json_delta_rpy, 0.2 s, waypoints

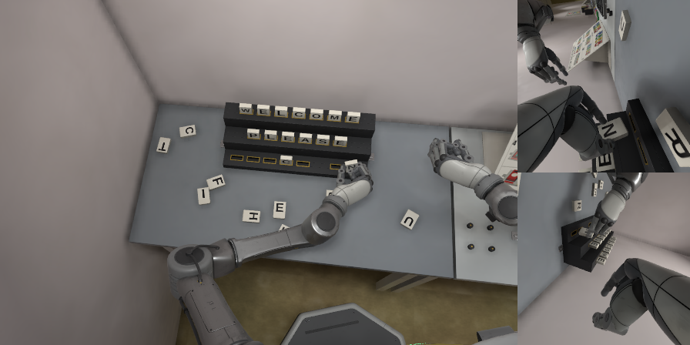R 561 -311 1060, 88 -29 -37, 32 95 0, 19, tips 15 26 134, 17 76 135, 7 47 80, -11 44 71. L 593 -92 935, 88 -15 -45, 8 98 -18, 16, tips 15 -28 134, 16 -72 135, 7 -48 68, -11 -47 60. Base. Camera 198 185 2088, 35 -1 -94, -19 -98 -6

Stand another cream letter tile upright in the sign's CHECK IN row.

{"right": {"position": {"x": 0.0, "y": 0.6, "z": 0.1}, "thumb": {"thumb_x": 0.1, "thumb_y": -0.6, "thumb_z": 0.0}, "index": {"index_x": -0.1, "index_y": -1.2, "index_z": 0.0}, "middle": {"middle_x": 0.0, "middle_y": 0.1, "middle_z": 0.2}, "ring": {"ring_x": 0.0, "ring_y": 0.0, "ring_z": -0.3}}, "left": {"position": {"x": 4.4, "y": -15.2, "z": -8.6}, "rotation": {"roll": 7.6, "pitch": -5.3, "yaw": -11.2}, "grip": 0.01, "thumb": {"thumb_x": 2.0, "thumb_y": -20.1, "thumb_z": -5.1}, "index": {"index_x": 2.8, "index_y": 19.8, "index_z": -6.1}, "middle": {"middle_x": 0.0, "middle_y": 0.5, "middle_z": 0.4}, "ring": {"ring_x": 0.0, "ring_y": 0.7, "ring_z": 0.3}}}
